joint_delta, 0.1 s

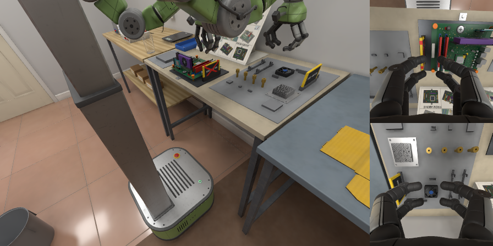R joints 3 4 38 70 120 148 28, 529 -219 934, 0 1 -100, 1 100 1, 32, tips 18 -24 131, 18 24 131, -18 24 130, -18 -23 130. L joints -31 -18 44 93 104 165 44, 373 25 937, 0 1 -100, 3 100 1, 21, tips 18 19 147, 18 -18 147, -18 -18 146, -18 18 147. Torso joints 785. Base. Camera -134 -555 1193, 37 65 -66, 80 -58 -13

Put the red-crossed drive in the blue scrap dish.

R562547487449529457471499t500500500i500500500m500500500r500500500 L469551417528531473559490t500497499i500505498m500505498r500494498 B500500500
